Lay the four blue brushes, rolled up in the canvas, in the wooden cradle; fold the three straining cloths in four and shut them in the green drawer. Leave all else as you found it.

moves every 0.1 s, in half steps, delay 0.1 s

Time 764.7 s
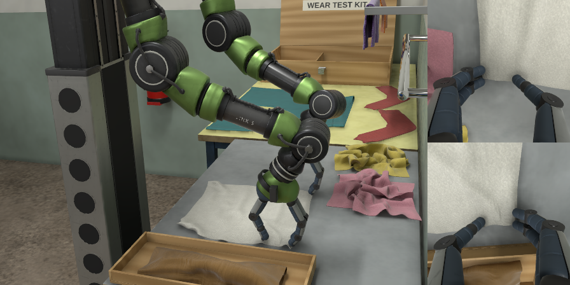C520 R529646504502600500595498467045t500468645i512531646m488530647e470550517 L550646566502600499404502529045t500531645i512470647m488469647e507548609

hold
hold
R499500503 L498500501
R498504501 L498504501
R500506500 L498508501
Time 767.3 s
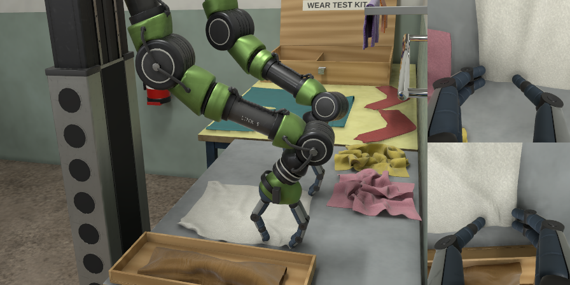C520 R529646503499600501595501467044t500469646i512530646m488530646e473549516 L550646565499600500404499530044t500532646i512470646m488470646e509547607

Rt500505500i500497501m500497501 Lt500496500i500503501m500504501
R496504501t500506499i500496500m500496500 Lt500495500i500504500m500505500
R494504502t500506500i500495500m500495500 Lt500495500i500505500m500505500
Rt500505500i500495500m500495500 L495506504500500500500t500495500i500505500m500505500
R492504503t500505500i500496500m500495500 L493504505t500495500i500505500m500505500
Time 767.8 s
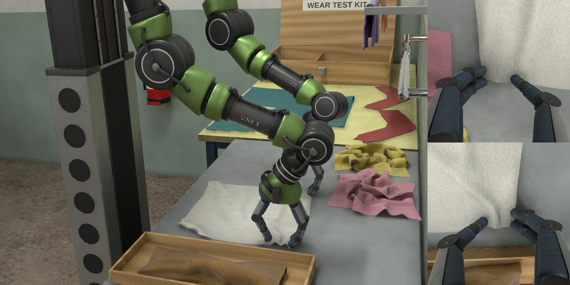C520 R530646503499600501595501467036t500474645i512527646m488527646e473549516 L550646565499600500404499530037t500528646i512473646m488474647e509547607

R492506503t500505500i500496500m500495500 Lt500495500i500505500m500505500
R492504503t500505500i500496500m500496500 Lt500495500i500505500m500505500
Rt500505500i500496500m500496500 L494504502t500495500i500504500m500505500
R494504502t500505500i500496500m500496500 Lt500495500i500504500m500504500
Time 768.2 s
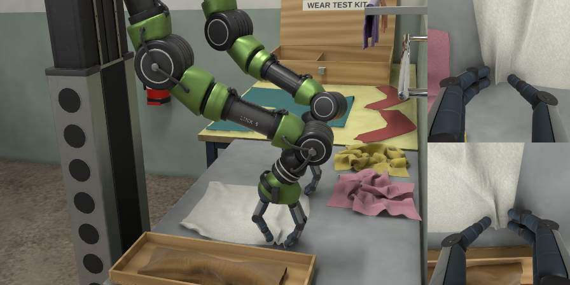C520 R529646504499600501595501467025t500479645i512522646m488521646e473549516 L550646566499600500404499530026t500523645i512479646m488480646e508547607

R494504502t500505500i500496501m500496501 L494506502t500495500i500504500m500504500
Rt500505500m500496501 Lt500496500i500504500m500504500
R494506502t500505500i500496500m500496500 L496504501t500496500i500504500m500504500
R494506502t500505500i500495500m500495500 L496504501t500496500i500504500m500504500
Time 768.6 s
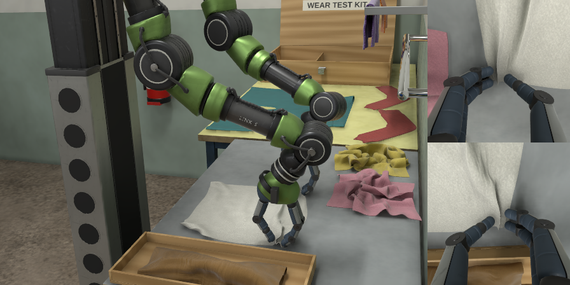C520 R528646504499600501595502467015t500485645i512518646m488516647e472550517 L549646566499600500404499530015t500517645i512483646m488485646e508548608

R494504502t500505500m500495500 L496504501t500496501i500504501m500504501
R494504502t500505500i500496500 L496504501t500496501i500504501m500504501
R494504502t500505500i500496500m500496500 Lt500496500i500505500m500504500
R494504502t500505500i500496500m500496500 L494506502t500494500i500506500m500506500
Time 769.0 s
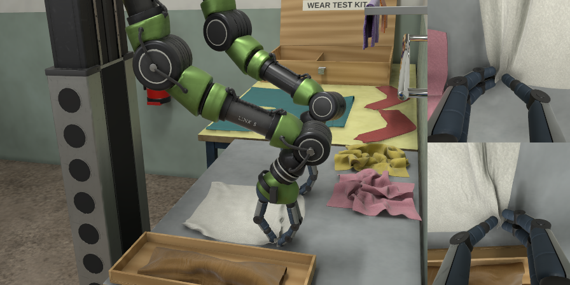C520 R528646504498600501595502467004t500491645i512514646m488511646e472550517 L549646566499600500404499530008t500513646i512487647m488489647e508548608

Rt500505500i500495500m500495500 Lt500495500i500506500m500506500
R494506502t500499500i500495500m500495500 L495504504t500495500i500505500m500505500
R494506502i500494500m500494500 Lt500495500i500506500m500506500
R494504502i500498499m500493499 Lt500499500i500506500
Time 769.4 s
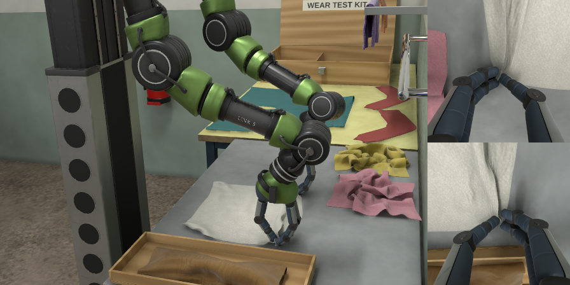C520 R528646504499600501595502467000t500493646i512512647m488508647e472550517 L548646566499600500405500530000t500508646i512493647m488495647e507548608

Rm500493499 L497506503t500495498i500505498m500504498
Rt500510496i500493497m500493496 Lt500486493i500512495m500510495
Rt500518491i500486494m500487493 Lt500478488i500517491m500515491
Rt500524487i500481492m500482490 Lt500477487i500519490m500516491
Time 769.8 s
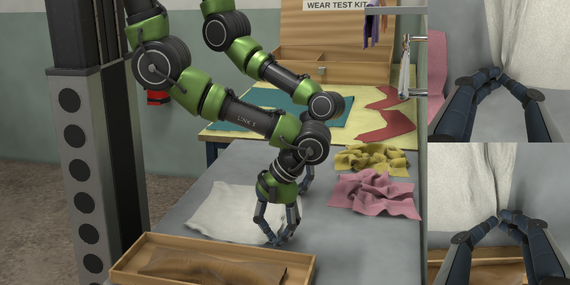C520 R528646504499600501595502467000t500491646i512510647m488505648e471550517 L548646566499600499404500530000t500507646i512494647m488499646e507548608

R496504501
Rt500521488i500485493 L497504503502500499500
hold
hold
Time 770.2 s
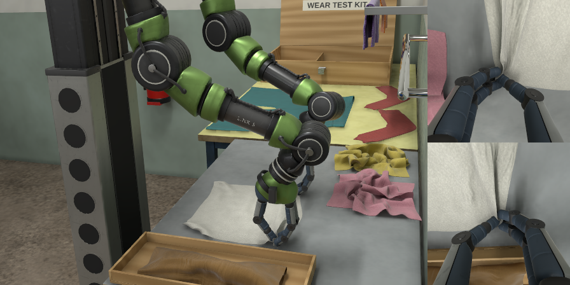C520 R527646504498600501595502467000t500493645i512506646m488506647e471550517 L548646566500600499404500530000t500504645i512495647m488501645e507548608

Rm500482491
Li500518491
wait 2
R496496501499502498500 L496496501
R494486502498502494500 L494486502499502498500
R489472504497504491500 L491472503500502494500
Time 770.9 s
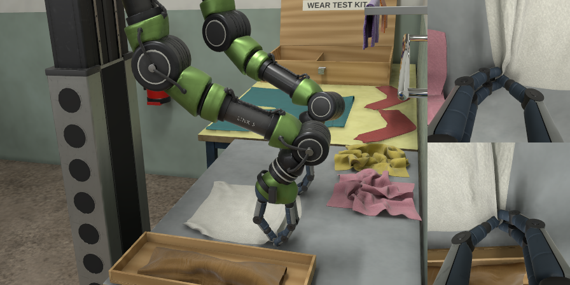C520 R527646504499600501595502467000t500493645i512506646m488506647e471550517 L548646566500600500404500530000t500504645i512495646m488501645e507548608

R485458505494504489500 L487458506499504490500
R477450508493504486500 L482450508497502486500
R474448511494502483500 L475448509495502485500
R470450512494500483500 L472450510494500483500
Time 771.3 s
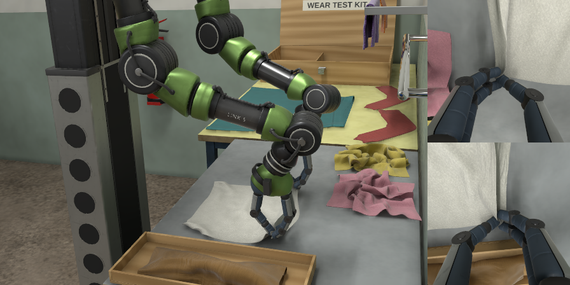C520 R526641505504600498594496465000t500493645i512506645m488506647e462552519 L547641567504600499405504531000t500504645i512495646m488501645e501550613

R470450512494500483500 L472450510494500483500
R468454511494500483500 L468454511494500483500
R464456512494500483500 L466456512494500483500
R460462514495500487500 L460462514495500487500
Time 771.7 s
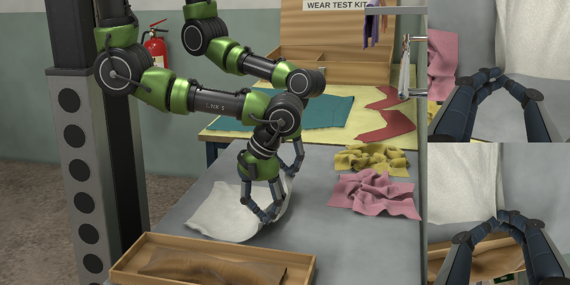C520 R522633506513599495593486465000t500493645i512506645m488506647e449553522 L543633568513599496406514531000t500504645i512495646m488501645e491553621

R455466516 L457466517497500491500
R453470516498500494500 L453470516
R452474519 L452474519499500496500
R455478518499500496500 L453478516
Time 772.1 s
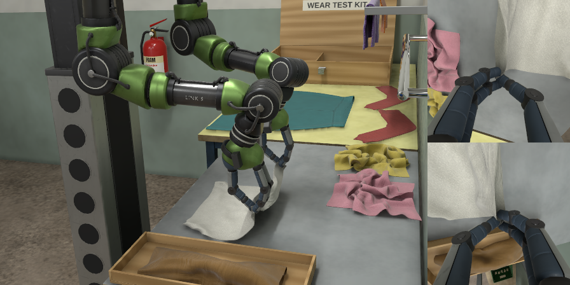C520 R515627508519598493592480466000t500493645i512506645m488506647e438553525 L537627570519598494407520531000t500504645i512495646m488501645e483553628

R457480517 L457480515499500496500
R464484512 L464484512
R472488510499500498500 L472488510
R483492506 L482492508
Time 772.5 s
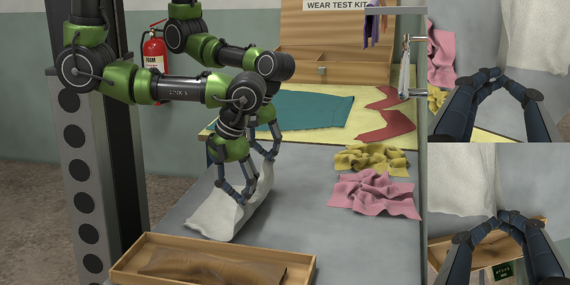C520 R509624511521598492591478466000t500493645i512506645m488506647e430551526 L530624572521598494407522531000t500504645i512495646m488501645e478553634

R491496503
R496498501
hold
hold
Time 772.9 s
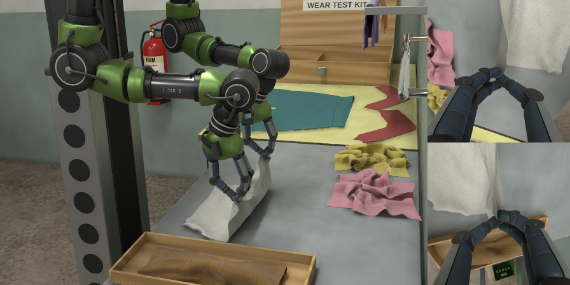C520 R507623512521597492591477466000t500493645i512506645m488506647e427551527 L528623573521597493407522531000t500504645i512495646m488501645e476552636

R491502503 L491504503
R483506506501500502500 L482506504499500503500
R469512509501500504500 L471512508499500504500
R462514511502498506500 L463514511500500506500
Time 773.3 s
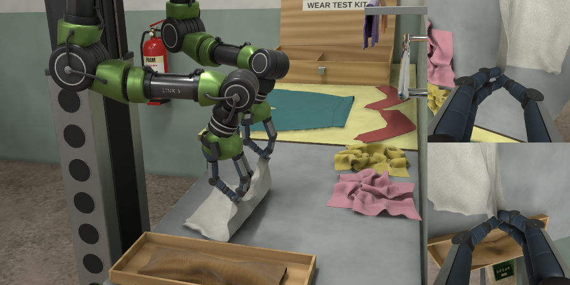C520 R506623512521597492591478466000t500493645i512506645m488506647e427551527 L527623573521598493407522531000t500504645i512495646m488501645e476552636

R456518513503498508500 L458518513501500508500
R454520514503498508500 L454520514503500508500
R456522513503500508500 L454522514503500508500
R458524514503500508500 L456526513503500508500
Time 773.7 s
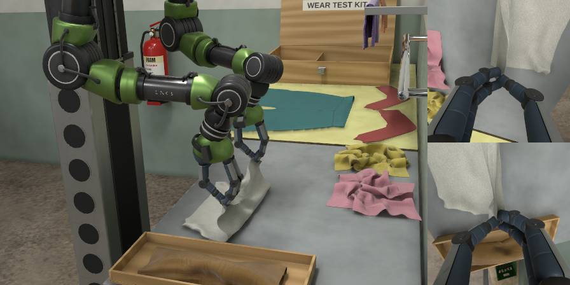C520 R500626514518598494592481466000t500493645i512506645m488506647e423550528 L521626575517598494407518531000t500504645i512495646m488501645e474552639

R460526514503500509500 L460528512501500508500
R462530513503500509500 L462530513501500510500
R464532512503500509500 L464532512501500510500
R466534512503500509500 L466534512503500509500
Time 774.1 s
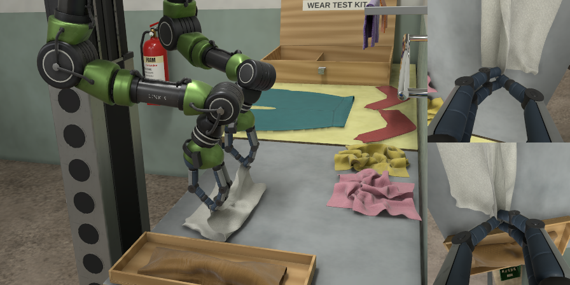C520 R493630516513599495593486466000t500493645i512506645m488506647e421549528 L514630577513599495406514531000t500504645i512495646m488501645e473552641

R468536511503500509500 L468536511503500509500
R470538511503500509500 L470538511503500509500
R474538509503500509500 L474538509503500509500
R479534507503500508500 L479536507503500508500
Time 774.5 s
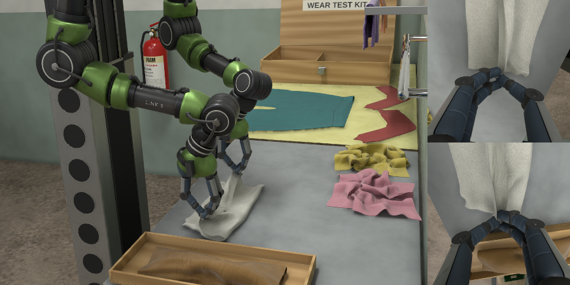C520 R488636517508600497594492466000t500493645i512506645m488506647e420549528 L509636579508600497405508531000t500504645i512495646m488501645e473552641

R485528505502500506500 L485530505502500506500
R491522503501500504500 L489522504502500506500
R494514502 L494512502
R496508501501500502500
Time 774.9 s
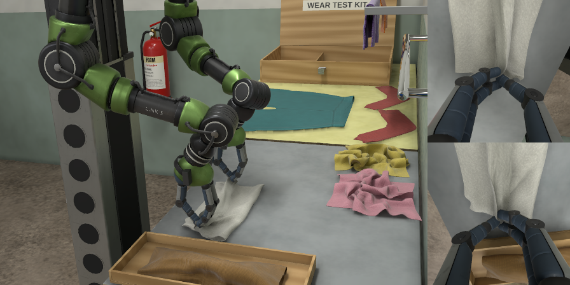C520 R485641518504600498594495466000t500493645i512506645m488506647e422549528 L506641580504600498405504531000t500504645i512495646m488501645e474552640

hold
R498500501
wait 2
R496500501t500517490i500489494m500485492 L496502501t500483490i500515493m500511494
R492502503t500503496i500501498m500499496 L494502502t500498496i500501497m500496498
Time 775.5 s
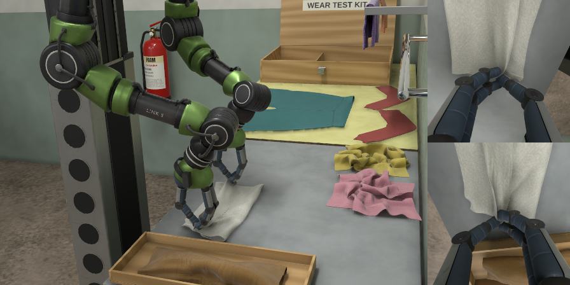C520 R485642519503600499594496466000t500493645i512506645m488506647e422550527 L506642580503600499405503531000t500504645i512495646m488500645e475552639

R491502503t500486500i500515501m500514499 L491504503t500514500i500485500m500485501
R487502505t500480502i500519502m500518501 L489502504t500520501i500479500m500480501
R487502505t500480502i500518502m500519501 L485502505t500522502i500480501m500480502
R485502505t500490501i500509501m500510501 L486502507t500512501i500489500m500486501
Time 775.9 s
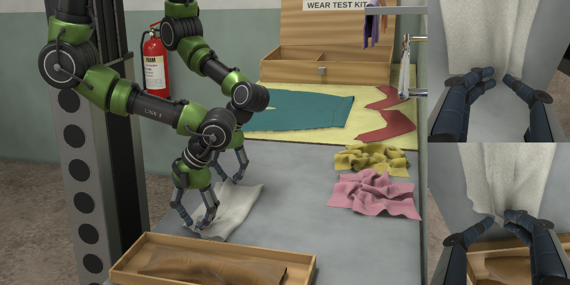C520 R483642519503600499594496466023t500479645i512520646m488519646e421549528 L505643580503600499405503531019t500519645i512481646m488485646e474552640

R484502508t500497500m500504500 L484504508i500497500
R482502508 L482504508
R479504507 L477504508
R477504508 L475502509
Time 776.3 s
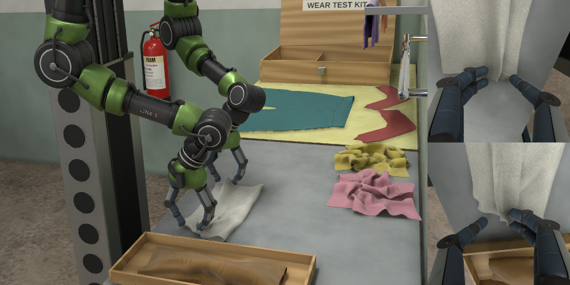C520 R481643520503600498594496466035t500473645i512526647m488525647e419549528 L502643581503600499405503531035t500527645i512474646m488475647e474551642

R475502509 L475502509
R474502509 L474502509
R472502510 L472502510
R470504511 L470504511
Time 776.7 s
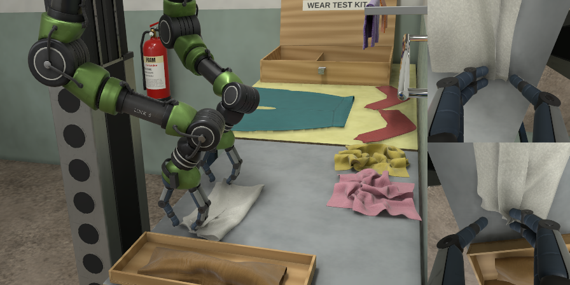C520 R477643521503600498594496466035t500473645i512526647m488525647e416548528 L498644583503600499405503531035t500527645i512475646m488475647e473551644

R470502512 L470502511
R470500511 L470502511
R468498511 L470500512
R470498511 L470498512
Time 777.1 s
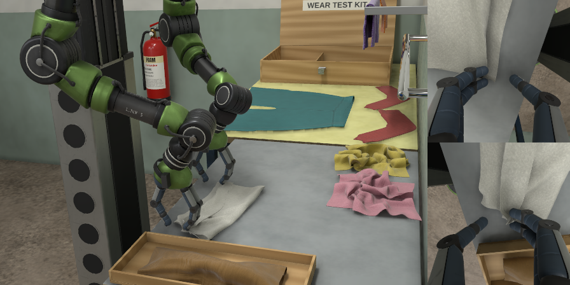C520 R472644523503600498594496466035t500473645i512526647m488525647e412546527 L494644584503600499405503531035t500527645i512475646m488475647e473550648

R472496510 L472494510
R474494509 L474492509
R483494506
L491496503
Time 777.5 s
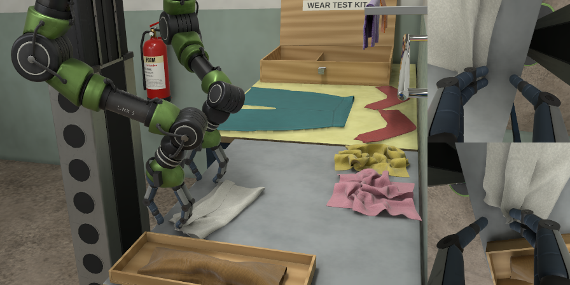C520 R468643524503600498594496466035t500473645i512526647m488525647e408544527 L489643586503600499405503531035t500527645i512475646m488475647e473549651

hold
hold
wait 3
L500502500
hold
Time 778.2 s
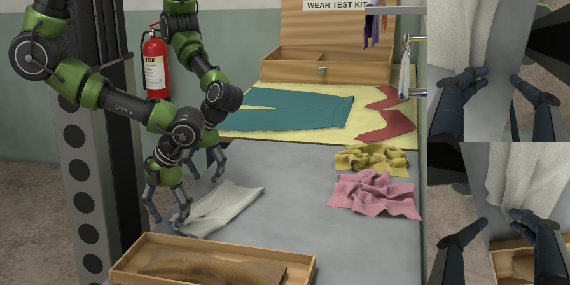C520 R467643525503600498594496466035t500473645i512526647m488525647e407544527 L488643586503600499405503531035t500527645i512475646m488475647e473549652

hold
L502500499
hold
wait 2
R502488499t500501500i500498500m500499500 L502486499t500499500m500501500
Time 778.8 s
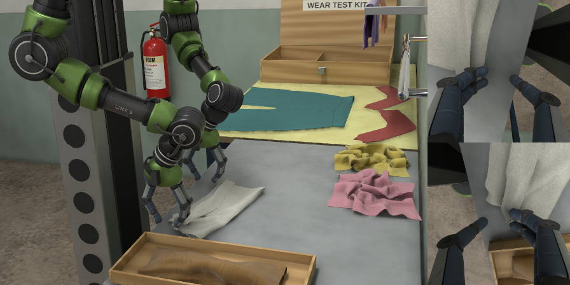C520 R467643525503600498594496466035t500473645i512526647m488525647e407544527 L489643586503600499405503531035t500527645i512475646m488475647e473549652

R504474499499500498500t500505499i500495499m500496499 L507474495499502498500t500495499i500504499m500505499
R513462495t500501500i500498500m500498500 L518460490500504500500t500499500i500501500m500502500
R522460490501502497500t500505499i500495499m500495499 L530456483502508499500t500494499i500504500m500505499
R530470488502506499500t500500501i500501500m500500501 L546466475503510501500t500499500i500500501m500501500
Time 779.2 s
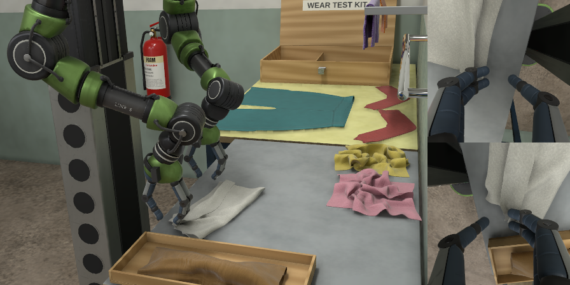C520 R468640524504600498594496466030t500476645i512523647m488523646e406543527 L490640585503600498405504532030t500524645i512477646m488478646e472549652

R535482484503510501500m500501500 L558480467503512501500t500501501m500499501
R538494482501512502500 L565494462501512502500
R540500482501512502500t500499500m500501500 L567502462501514502500m500498500
R540504482501514504500 L567504462501514502500
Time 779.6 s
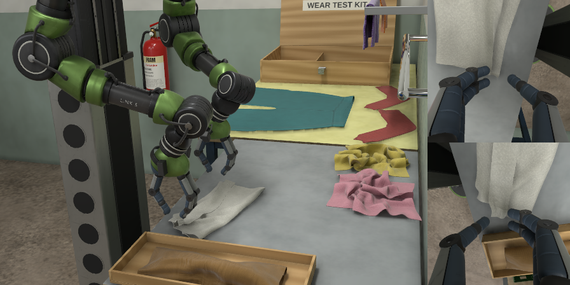C520 R473636522504600499592496462030t500476646i512523646m488523646e409545530 L498636581502600499407503537029t500524645i512477647m488478647e473551646

R540504482501514504500 L567504462503514501500
R538504482501514504500 L567504462503514501500
R538504482501512504500 L567504462503514501500
R536504483501512502500 L562502466500512500500
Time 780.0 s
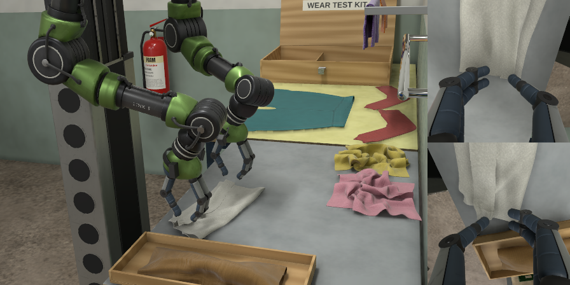C520 R479637519502600500589498455031t500475646i512523646m488523647e416547530 L508637575501600499410501544030t500524646i512477647m488477646e478553635

R533504484501512502500 L555502468500510500500
R525502487501510502500 L543502477500508500500
R518502492 L532502482500508500500
R509500497 L519500489
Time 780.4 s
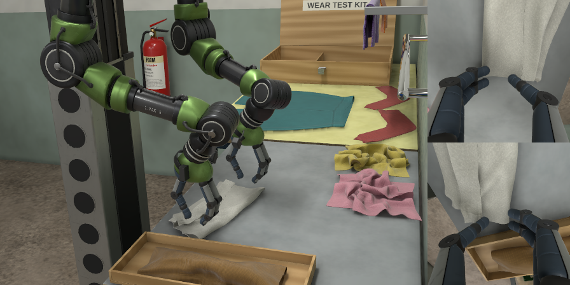C520 R485637517501600500586500449031t500475646i512523646m488523647e423549530 L518637570500600500413501550030t500524646i512477647m488477646e484553626

R504500499500502500500
hold
hold
hold
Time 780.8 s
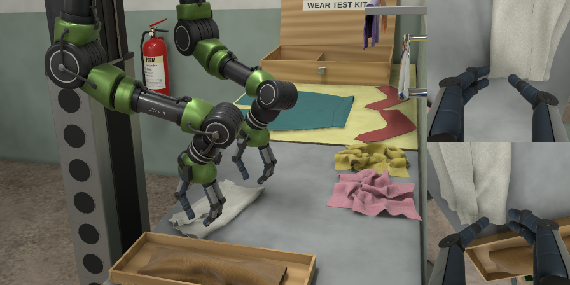C520 R486638516500600500585500448031t500475646i512523646m488523647e424550530 L520637568500600500415501552030t500524646i512477647m488477646e486553624

hold
hold
L497500503
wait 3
R498504501500502500500 L500504500501500502500
R498512501501504502500 L501512502
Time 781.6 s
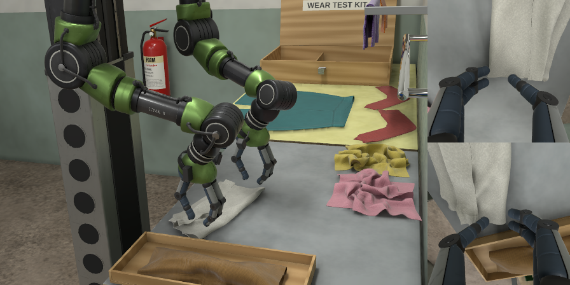C520 R486638516500600500585500448031t500475646i512523646m488523647e424550530 L520637568500600500415501552030t500524646i512477647m488477646e486553624

R497522499501506502500 L504522501503500503500
R497528497501506504500 L505528502503500503500
R497530497501506504500 L507530502503500503500
R497528497 L503528503
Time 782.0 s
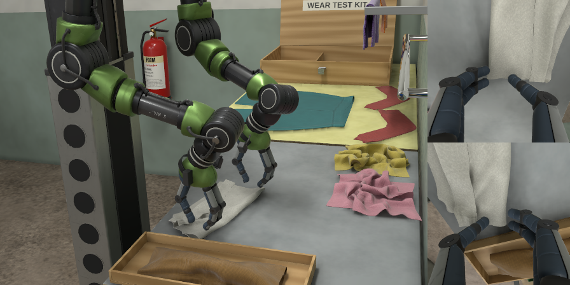C520 R486640516499600501584501446031t500475646i512523646m488523647e426550530 L521640568499600501415499552030t500524646i512477647m488477646e487553622

R497522499 L501524502
R498516501500502500500 L501518502
hold
hold
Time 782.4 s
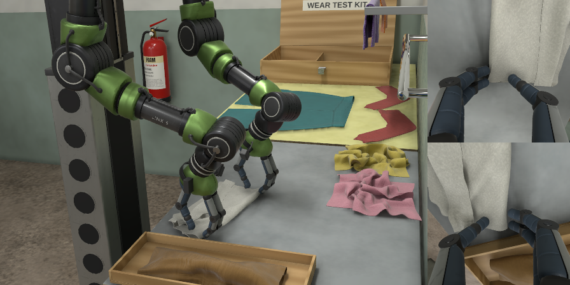C520 R486644515498600501583503444031t500475646i512523646m488523647e428551529 L521644569498600502415497552030t500524646i512477647m488477646e489553620

R498502501
hold
hold
hold
hold
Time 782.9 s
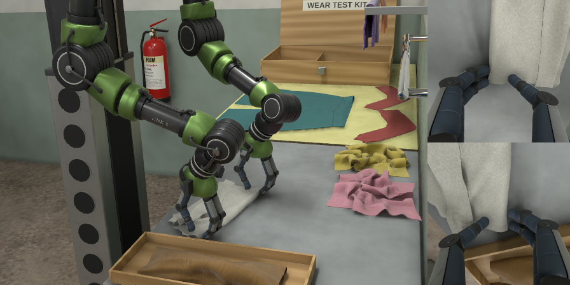C520 R486645515498600501583502444031t500475646i512523646m488523647e428551529 L521645569498600502415497552030t500524646i512477647m488477646e489553620

R499500503 L498502501
R499504503 L498506501
R499508503 L498508501
R498510501 L498510501
R498510501 L498510501
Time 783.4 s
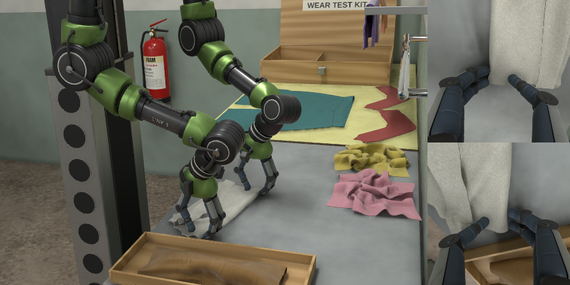C520 R486646515498600501583503444031t500475646i512523646m488523647e429551529 L521646569498600502415498552030t500524646i512477647m488477646e490553619

R498508501 L498510501
R498508501 L498510501
hold
hold
